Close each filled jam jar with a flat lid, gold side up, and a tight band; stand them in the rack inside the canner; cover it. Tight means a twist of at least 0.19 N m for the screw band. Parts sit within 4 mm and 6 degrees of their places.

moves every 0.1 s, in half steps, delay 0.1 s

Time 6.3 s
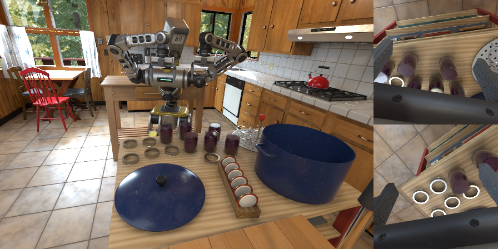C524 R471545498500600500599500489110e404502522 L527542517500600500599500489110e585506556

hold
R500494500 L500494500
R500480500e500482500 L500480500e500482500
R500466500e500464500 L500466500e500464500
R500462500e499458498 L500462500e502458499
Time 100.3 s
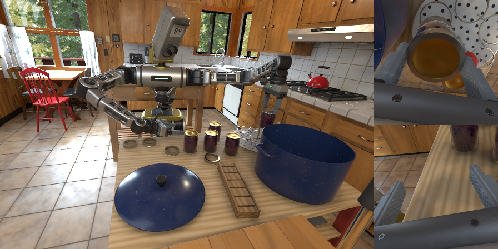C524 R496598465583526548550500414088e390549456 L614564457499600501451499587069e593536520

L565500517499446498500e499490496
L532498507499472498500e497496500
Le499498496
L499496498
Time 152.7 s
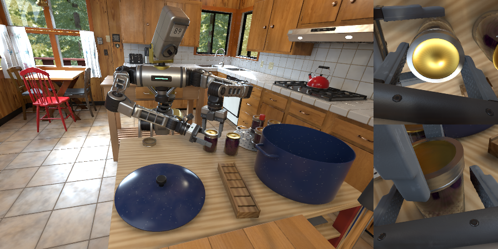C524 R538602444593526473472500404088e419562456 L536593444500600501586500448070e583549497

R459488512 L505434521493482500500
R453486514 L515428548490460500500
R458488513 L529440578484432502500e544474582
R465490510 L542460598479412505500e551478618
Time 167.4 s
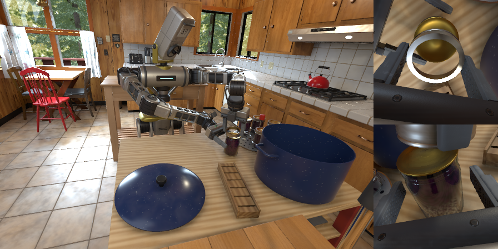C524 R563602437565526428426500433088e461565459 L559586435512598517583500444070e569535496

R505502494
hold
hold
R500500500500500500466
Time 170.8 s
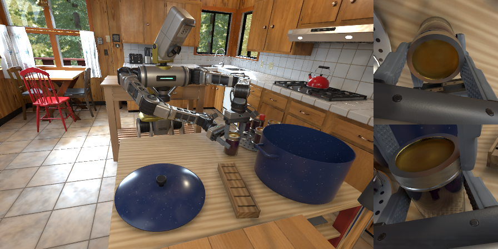C524 R563602437570526434431501427067e459565457 L561593438500600500400500495070e580541508

R501500502498482501500 L498504501500612500500e500496500
R500500503498478501500 L498504501500610500500
R500500503498474501500 L498504501500610500500
R501500502500474500500 L500502500500610500500
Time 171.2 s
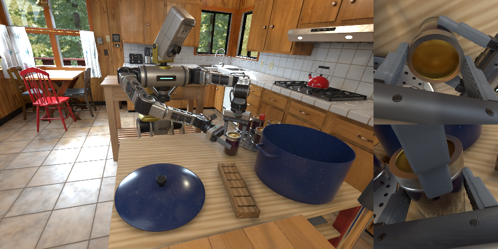C524 R564602437579526445443500418067e454563453 L561593439500600500422500563070e581541508

R501500502500474500500 L500502500500610500500
R500500503500474500500 L500502500500610500500
R498500501498476501500 L500502500500610500500
R500500503498478501500 L500502500500608500500
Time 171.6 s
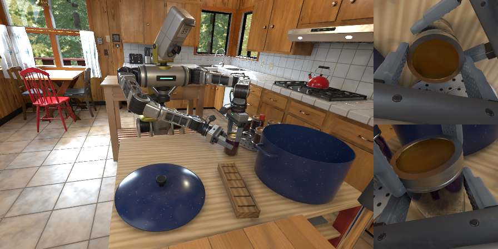C524 R564602437589526463461500408067e449562450 L561593439500600500504500600070e581542508

R500500503498480501500 L500502500500608500500
R500500503498482501500 L500502500500610500500
R500500503500484500500 L502502499500610500500
R498500501500490500500 L502502499500610500500
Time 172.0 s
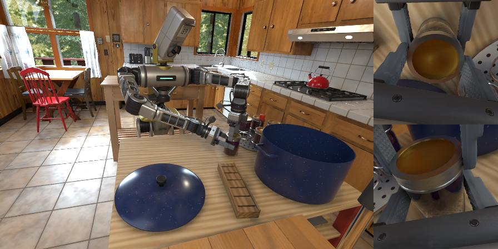C524 R564602438593526473472501404067e446562449 L561594439500600500569500572070e581542508

R498500501498494501500 L502500499500610500500e499496498
L500500500500610500500
L500500500500602500500
L500500500499564498500
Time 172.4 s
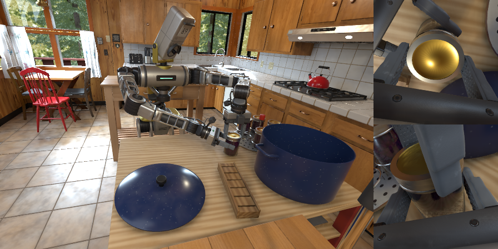C524 R564602438593526475474500403067e445562449 L561594439500600500600500501070e580542508

L500500500500524500500
L500500500500506500500
hold
L500500500500502500515
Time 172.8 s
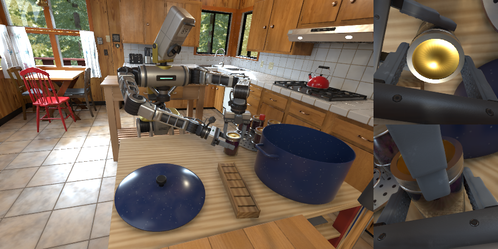C524 R564602438593526475474500404067e445562449 L561594439500600500600500491070e581542508

hold
hold
hold
L501500502500496500500
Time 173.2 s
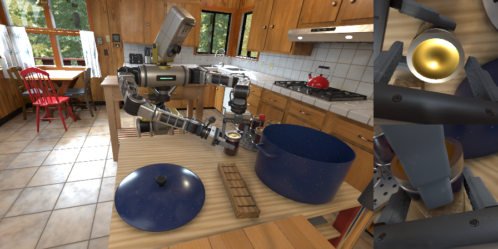C524 R564602438593526476475500403067e445562448 L561594439500600500600500490085e580542508

L501500502500478500500
L500500500500460500500
L500500500500450500500
L500500500500448500500
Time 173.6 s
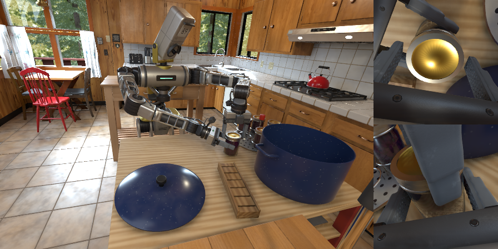C524 R564602438593526476475500403067e445562448 L561594439500600500599500516085e581542508

L500500500500448500500
L500500500500448500500
L500500500500450500500
L500500500500454500473
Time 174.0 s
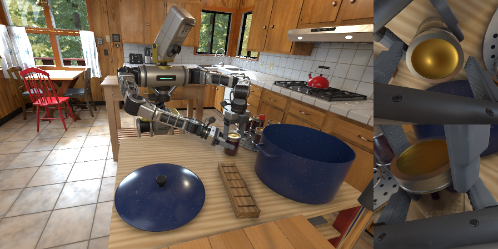C524 R564602438593526475475500403067e445562448 L561594439500600500585500553085e581542508

L500500500500470500500
L500500500
L500500500
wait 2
L500500500500516500500
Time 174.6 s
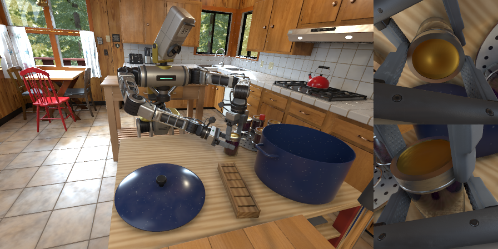C524 R564602438594526476475500403067e445562448 L561594439500600500578500563069e581542508

L500500500500534500500
L500500500500542500500e501492504
L500500500500548500500
L501500502502550499500
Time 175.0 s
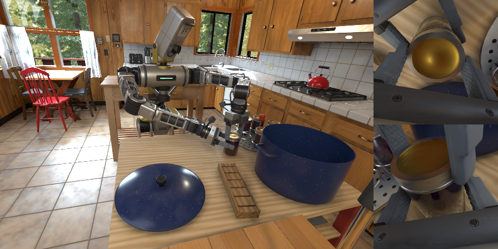C524 R564602438593526474472500404067e445562449 L561594439500600500589501546071e580541508

L501500502500548500500
L501500502499544498500
L501500502499546498500
L500500500502548499500
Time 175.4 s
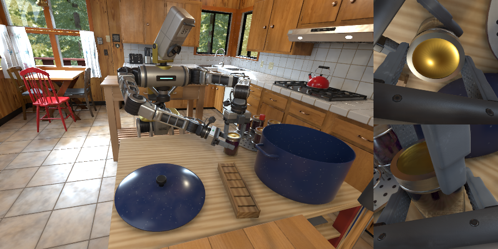C524 R564602438593526473472500404067e446562449 L561594439500600499599500516071e581541508

L500500500502544499500
L500500500500530500500
hold
hold
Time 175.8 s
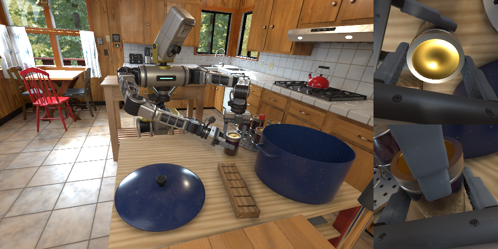C524 R564602438593526475474500404067e445562448 L561594439500600500600500491070e581542508

hold
L500500500500502500515
hold
hold
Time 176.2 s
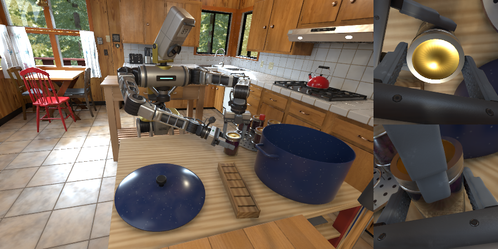C524 R564602438593526475475500403067e445562448 L561594439500600500600500490085e581542508

hold
R500500500500500500500 L500500500500488500500
L500500500500468500500
L500500500500454500500
